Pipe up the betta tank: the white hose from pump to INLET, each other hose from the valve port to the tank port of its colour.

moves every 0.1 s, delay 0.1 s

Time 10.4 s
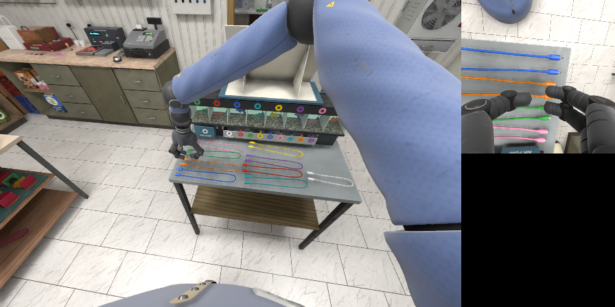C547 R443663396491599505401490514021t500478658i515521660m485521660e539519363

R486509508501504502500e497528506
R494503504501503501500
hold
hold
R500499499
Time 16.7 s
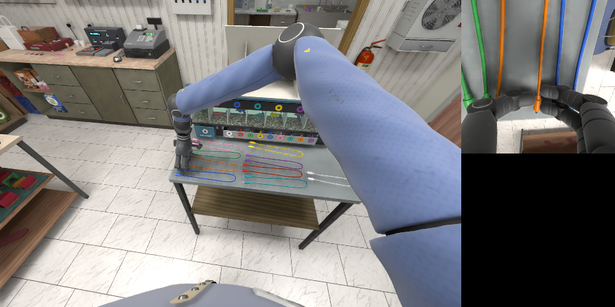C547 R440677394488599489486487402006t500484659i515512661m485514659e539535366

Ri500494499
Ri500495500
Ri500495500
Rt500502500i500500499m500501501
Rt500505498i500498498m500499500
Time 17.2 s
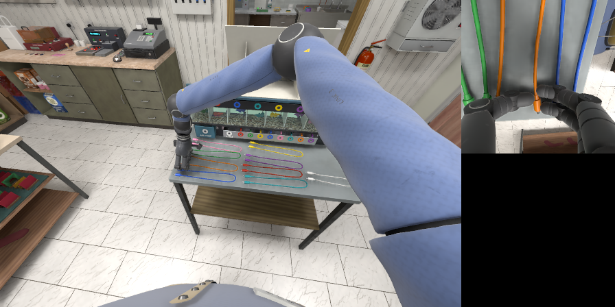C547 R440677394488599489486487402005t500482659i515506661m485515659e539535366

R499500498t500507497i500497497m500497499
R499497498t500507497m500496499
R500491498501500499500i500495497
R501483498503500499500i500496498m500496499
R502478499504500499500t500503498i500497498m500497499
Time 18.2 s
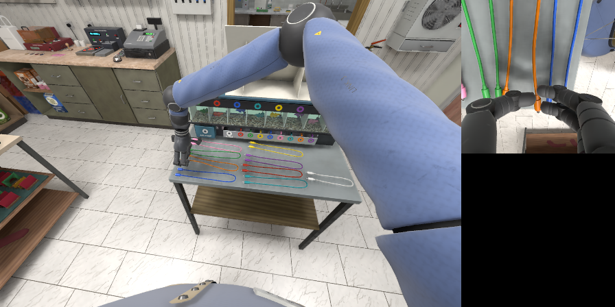C547 R442667394489599495485494401004t500485659i515507660m485515660e541526365

hold
R500488499501501500500t500504498i500496498
R502475499501502500500t500507497i500494497m500495498
R507461499500506500500t500509495i500493496m500493497e514477496
R511451499500511500500i500493496e521472495
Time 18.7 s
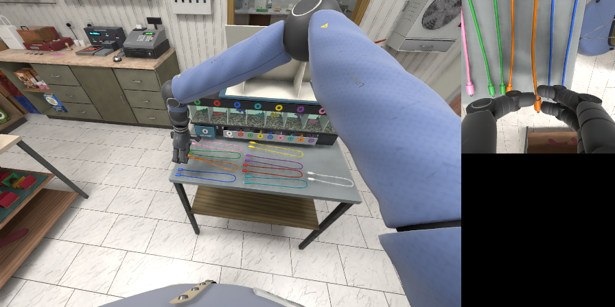C547 R443658393489599496481494402003t500485659i515506660m485515660e545519364

R515443501500515500500t500509494i500492495m500492496e527471494
R519441501500519500500t500511493i500491494m500490495e530470492
R522441501500521500500t500513492i500489494m500489495e531471491
R524442502500522500500t500514491i500488493m500487494e531472490
R527444503500521500500t500516490i500487492m500486493e532473488
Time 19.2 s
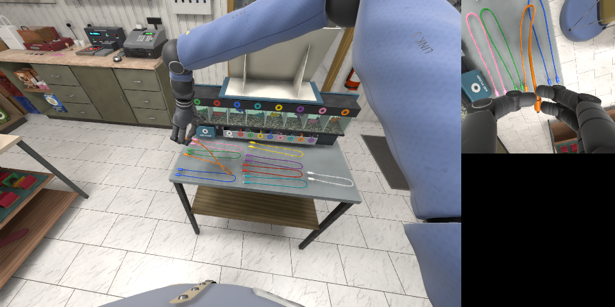C547 R453629395488599501451495413002t500486659i515505660m485515660e559505360

R531446503500519500500t500518488i500486491m500484492e532474487
R534448504500517500500e533475486
R537450505499516499500i500486491e533476484
R540453505499514499500t500518488m500484491e533478483
R541455506500512499500e532479482
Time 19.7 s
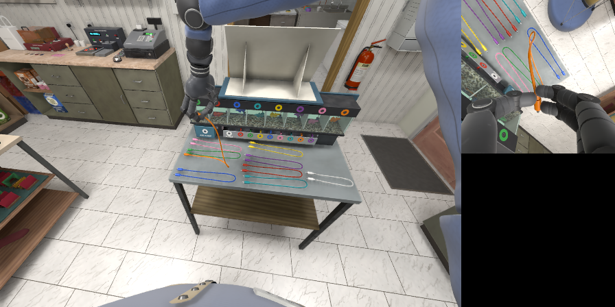C547 R474598398489599506423495437001t500486659i515505660m485515661e582487350

R543456506500510499500e532479480
R544458506500510499500t500519488e532481479
R545458507500509499500e531482479
R546459507500508499500e529483478
R546460507500508499500e528484478
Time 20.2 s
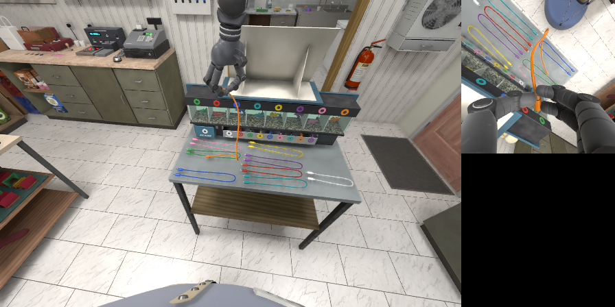C547 R497577402490599509413496450001t500486659i515505660m485515661e598478340

R547461507500507499500e526485478
R548462507500506499500e524486477
R548463507500506499500e522488478
R548464506500507499500e520488478
R549465506500507499500e518485476
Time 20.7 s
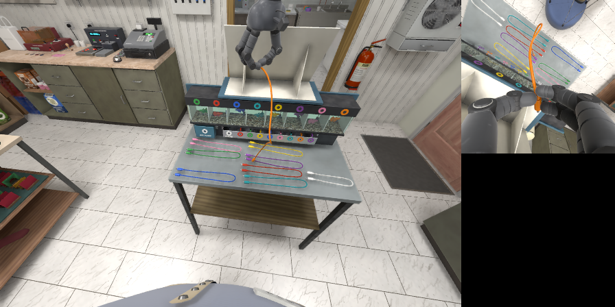C547 R524556407491599510408496462001t500486660i515505660m485515661e613469326

R549467505500506498500e510474468
R549469504500506498500e507473467
R551472502501506499500t500517489i500486492m500485492e514485473
R554478501501506499500e520495479
R550491498501505498500t500517488e522502483
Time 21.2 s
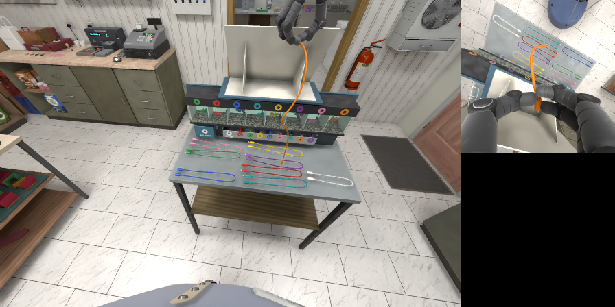C547 R556539410493599512403497475001t500486660i515505661m485515661e625458307

R542505494501503498500t500519487i500485490m500483491e524507487
R532523491500503498500t500518488m500484492e527515491
R525538490500503499500t500515490i500488492m500487493e529521496
R520550493501504499500t500512493i500491495m500489495e529527501
R517556496501505499500t500511493m500490495e526530505
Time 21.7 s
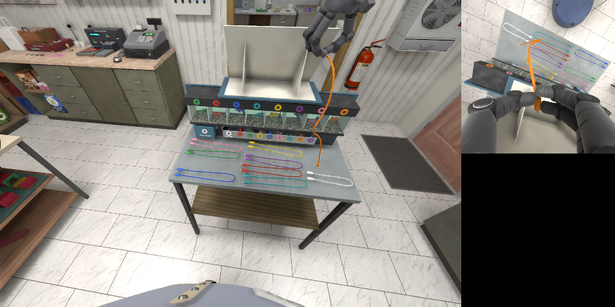C547 R575554406496599514402499481001t500486660i515505661m485514661e640467302

R515559498500506499500t500513492i500490494m500489494e522531508
R512559500501507500500t500515490i500488492m500487493e519531510
R510559501501508500500t500516489i500487491m500486492e517532512
R509559502501507500500t500518488i500486491m500485492e514532513
R508559503501507500500t500520487i500484490m500483491e511532515
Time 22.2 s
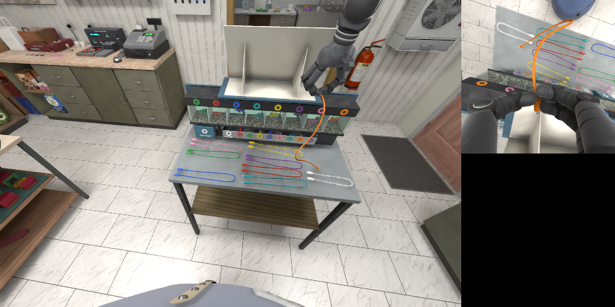C547 R582589407498599515400499494001t500486660i515505661m485514661e649483308

R508559503501508500500e509533516
R508559504501508499500t500520486e507534517
R507559504501508500500m500483490e505534517
R506559504501507500500e504534517
R507559505501507500500e503535517
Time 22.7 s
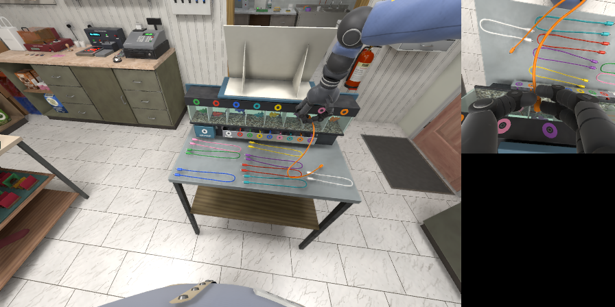C547 R586619409501599515400500508000t500486660i515504661m485514661e651496315

R506559506501507500500e501536518
R506559506501507500500e499536518
R506555506501506500500
R505549507501504500500
R503536506501503500500e500532511
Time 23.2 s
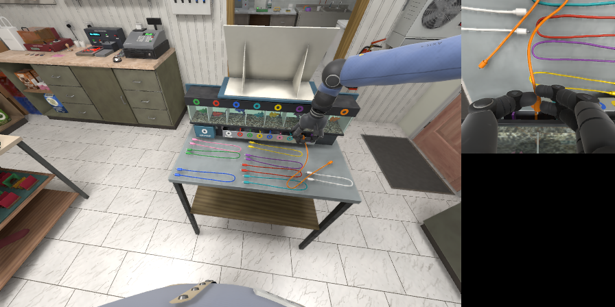C547 R591655413503599515402500521000t500486660i515504661m485514661e651518326

R501523505e503529506
R500510502e504521502
Rt500517488i500486491m500485492e503511500
Rt500514491i500489493m500488494
Rt500511493i500492495m500491495
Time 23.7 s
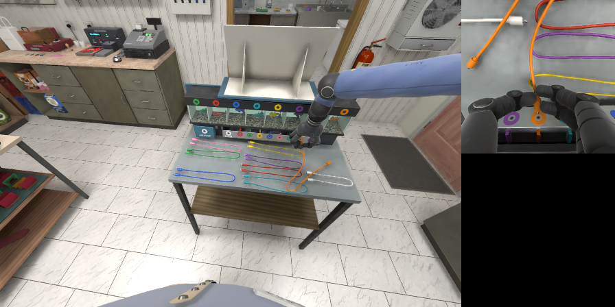C547 R591662414503599516402500522000t500486660i515504661m485514661e652526327

hold
hold
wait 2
R498498499
hold
R498498499
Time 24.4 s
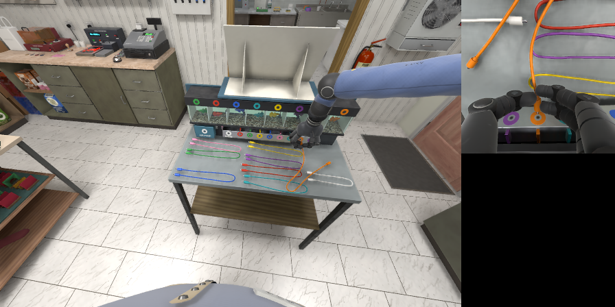C547 R591662414503599516402500522001t500486660i515505661m485514661e652526327

hold
hold
R500499505497500500500
R501499509494500501500
R500500509495501501500
R500500507
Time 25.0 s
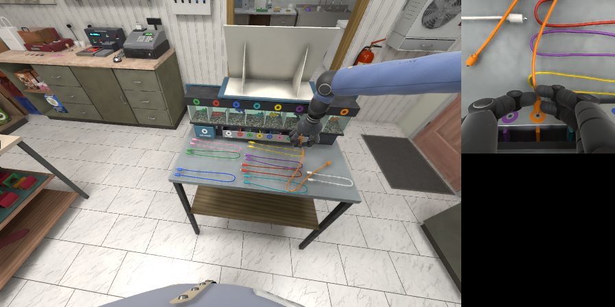C547 R592662417502600510403500522001t500486660i515505661m485514661e649527331

R500499505
R500497503
R499497503t500513492i500490494m500489494
Rt500514490i500489493m500488493
R499498502t500516489i500487492m500486492
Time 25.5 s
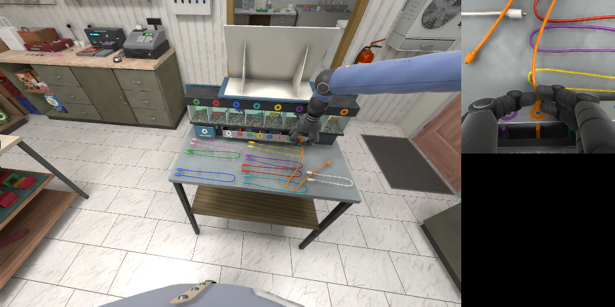C547 R592662419502600509403500523001t500486660i515504661m485514661e648527332

Rt500518488i500486491m500485492
Rt500519487i500485490m500484491
Rt500520486i500484490m500483491
Rt500523484i500482488m500481489
R499498502500499500500t500524481i500481486m500479487
R500498502t500525481i500481486
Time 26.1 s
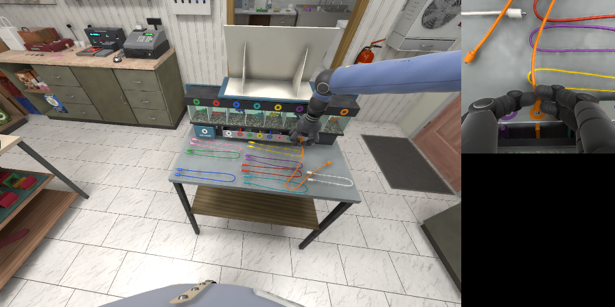C547 R592662419502600509402500522000t500486660i515504661m485514661e648527332

R500498503501499500500
R500498504501498500500
R500498506
R500498509
R500497511
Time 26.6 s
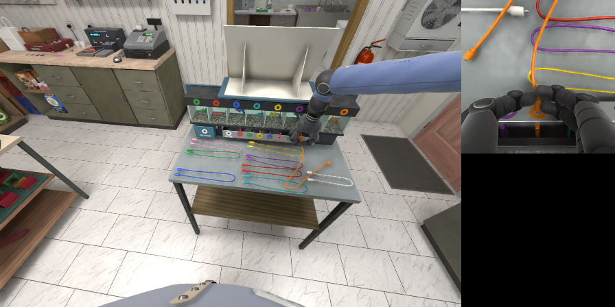C547 R592662420502600510402500520000t500487660i515504661m485514661e648527333

R500497513
hold
R500498508
R500498505
R499498501
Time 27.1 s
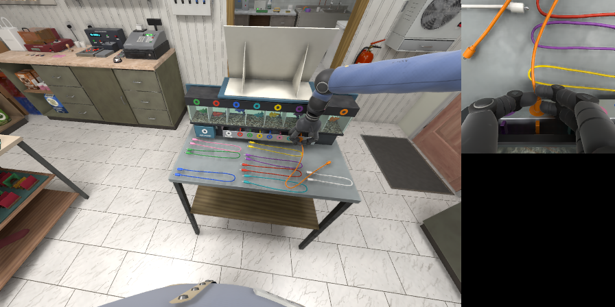C547 R593662422502599510402500520000t500487660i515504661m485514661e647528333

hold
R499498501
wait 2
R498498500t500522483i500484488m500481488
R498498499t500510491i500497494m500491493
Rt500496498i500512499m500503498
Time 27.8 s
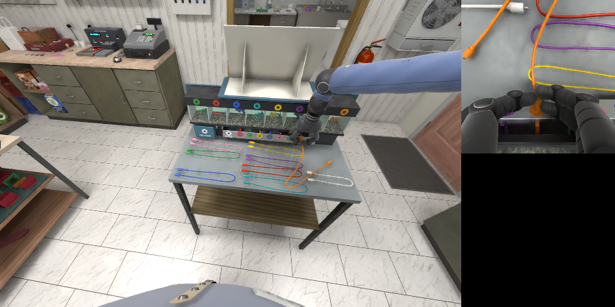C547 R592662420502599510402500520000t500487660i515504660m485514661e648527332

Rt500491500i500516500m500507499
Rt500490501i500517501m500508500
R499497499t500492500i500510501m500508501
R499491497500501500500t500498499i500503500
R501484494500502500500e502491496
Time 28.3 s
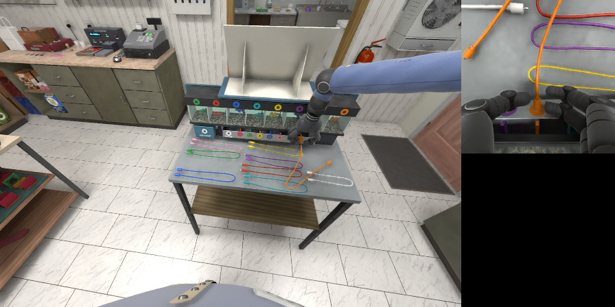C547 R592661420502599510402500521023t500476659i515522660m485522660e648527331

R506483488500504500500m500500499
R512486482500507500500m500498500
R521497475500512500500m500498500
R528506471500516500500
R528512471500519500500
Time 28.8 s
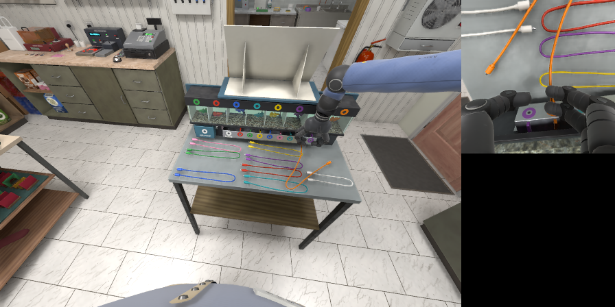C547 R600657411503599510406500535021t500477658i515521660m485522660e655524324

R526514474500522500500e518512483
R524515477499525500500e514513487
R523514480500526499500e512515489
R520513482500524499500e511513489
R517509485500520500500e509509490
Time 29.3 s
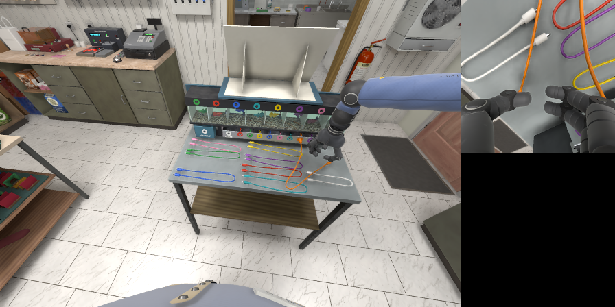C547 R615666398508599507434500575021t500477658i515521660m485521660e666531313

R513506487500514500500e508507491
R508504490500508500500e506507494
R503502494500504500500
hold
hold
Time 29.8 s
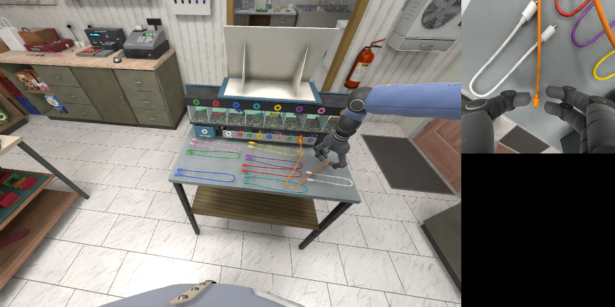C547 R620669393509599506446500584021t500477658i515521660m485521660e669534309

hold
R504506501497501503500
R509514503495501507500
R508515504496501506500
R504512502498501504500
R500505501
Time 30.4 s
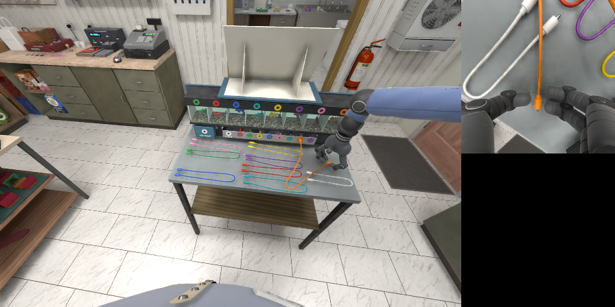C547 R623675395501600500448501585021t500477658i515521660m485521660e669539310

R499500499
hold
hold
hold
R499498499t500505500i500495500m500495500
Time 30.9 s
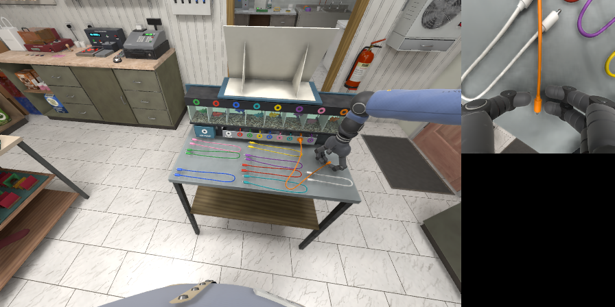C547 R623676395500600500448500585021t500477658i515521660m485521660e670539310

hold
R498497499i500495500m500495500
Rt500503500i500495500m500495500
Rt500503500i500495500m500495500
Rt500503500i500495500m500495500
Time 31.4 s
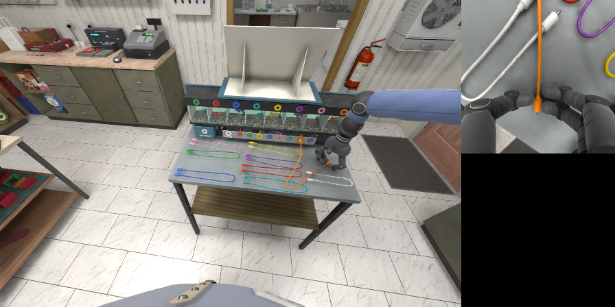C547 R623676395500600500448500585009t500483659i515515660m485515660e670539310

Rt500504500i500495500m500495500
Rt500499500i500495500m500500499
Rt500500499i500500499m500498499
Rt500503498i500500499m500497498
Rt500505497i500499498m500495498
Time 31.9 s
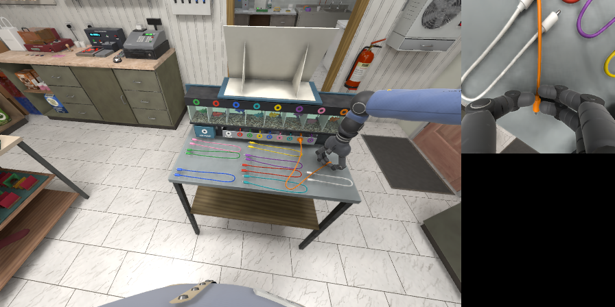C547 R623676395500600500448500585005t500484659i515510659m485513660e670539310

Rt500507496i500497498m500494497
hold
R499498499i500497499m500493497
R499495499
R499491499
